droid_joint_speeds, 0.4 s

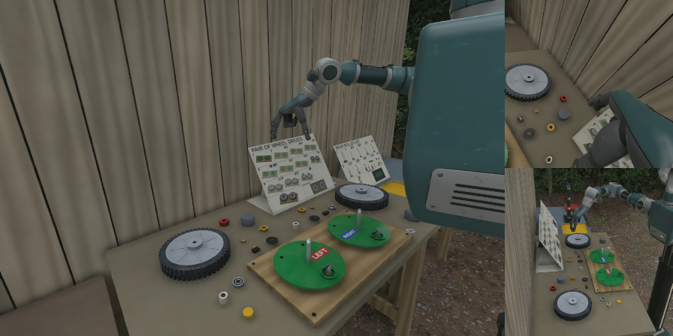R joints 17 90 -5 123 85 -64 30, 452 -301 348, -2 12 -99, 99 13 0, 96, tips 15 -12 123, 24 105 124, 6 106 125, -10 40 66, -22 39 60. Torso joints 781. Base. Camera 96 419 501, 55 -77 -31, -82 -57 -5

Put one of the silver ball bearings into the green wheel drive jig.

[0.43, -0.74, -0.78, -0.26, -0.35, 0.03, -0.56, 0.00, 0.000, 0.000, 0.000, 0.000, 0.000, 0.000, 0.000, 0.000, 0.000, 0.000, 0.000, 0.000, 0.000, 0.000, 0.000, 0.000, 0.000, 0.000, 0.000]
